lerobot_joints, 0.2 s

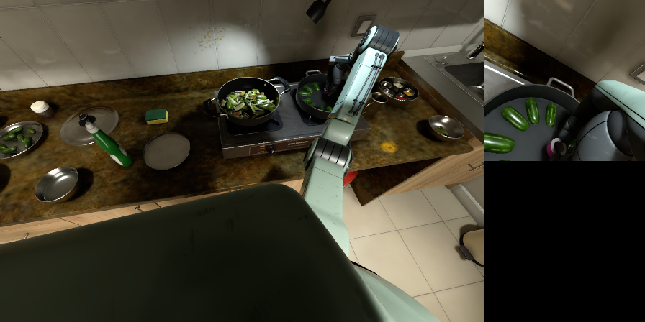R joints -48 60 65 14 -90 -19, 550 621 1035, -1 0 -100, 32 95 -1, 9, tips 19 36 149, 21 75 151, 8 53 80, -13 50 71. Torso joints 560. Base. Head 76 58. Camera 47 68 1526, 13 51 -85, 97 -24 0
{"j1.pos": -48.0, "j2.pos": 59.5, "j3.pos": 65.3, "j4.pos": 13.7, "j5.pos": -90.4, "j6.pos": -18.6, "grip.pos": 8, "thumb_x.pos": 19.4, "thumb_y.pos": 35.7, "thumb_z.pos": 148.6, "index_x.pos": 20.7, "index_y.pos": 75.2, "index_z.pos": 150.5, "middle_x.pos": 8.2, "middle_y.pos": 53.0, "middle_z.pos": 79.7, "ring_x.pos": -13.5, "ring_y.pos": 50.4, "ring_z.pos": 70.8, "t1.pos": 560.2, "forward.pos": 0.0, "left.pos": 0.0, "turn_left.pos": 0.0, "pan.pos": 76.1, "tilt.pos": 58.0}

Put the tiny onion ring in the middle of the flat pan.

{"j1.pos": -48.0, "j2.pos": 57.2, "j3.pos": 65.6, "j4.pos": 13.6, "j5.pos": -87.8, "j6.pos": -19.2, "grip.pos": 0, "thumb_x.pos": 19.7, "thumb_y.pos": 40.6, "thumb_z.pos": 147.6, "index_x.pos": 21.6, "index_y.pos": 71.0, "index_z.pos": 148.8, "middle_x.pos": 8.2, "middle_y.pos": 53.1, "middle_z.pos": 79.6, "ring_x.pos": -13.5, "ring_y.pos": 50.5, "ring_z.pos": 70.7, "t1.pos": 560.2, "forward.pos": -0.1, "left.pos": 0.0, "turn_left.pos": 0.0, "pan.pos": 76.1, "tilt.pos": 57.9}
